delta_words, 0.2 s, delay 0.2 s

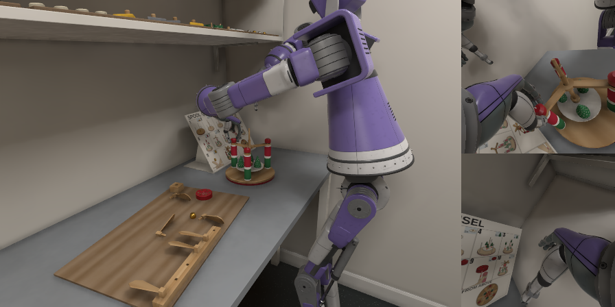R 111 209 1393, -5 91 42, -11 -42 90, 96, tips 15 -12 123, 21 106 124, 4 106 125, -13 107 122. L -2 345 1182, 1 100 2, -85 2 -52, 24, tips 16 -27 124, 23 -66 125, 6 -66 125, -10 -42 56. Base. Camera 501, -1 33 94, 100 4 0

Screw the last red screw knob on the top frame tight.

R right 0t500500500i500500500r500500500 L near 1 ccw 39 tipright 1 open 4t500501500i500498500m500498500r500501500 B500500500
